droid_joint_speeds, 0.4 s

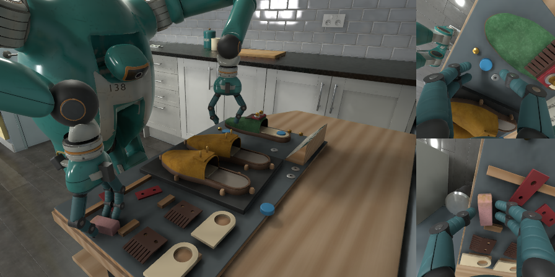R joints 79 78 -89 118 -99 64 132, 383 -291 833, 1 0 -100, -29 96 0, 33, tips 0 -26 145, 12 25 147, -12 25 147. L joints 106 73 -116 130 -96 55 106, 338 232 867, -1 -1 -100, 86 51 -1, 50, tips 0 34 145, 12 -33 146, -12 -33 146. Torso joints 476. Base. Camera 778 -489 1192, -53 73 -43, 81 58 0

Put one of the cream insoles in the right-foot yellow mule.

[0.08, -0.02, 0.05, -0.11, 0.13, 0.07, -0.62, 0.55, 0.000, -0.032, 0.003, 0.000, 0.030, 0.000, 0.000, 0.031, 0.000, 0.00, 0.00, 0.00, 0.00, 0.00, 0.00, 0.00, 0.60, 0.000, 0.000, 0.000, 0.000, 0.000, 0.000, 0.000, 0.000, 0.000, 0.000, 0.000, 0.000, 0.000]
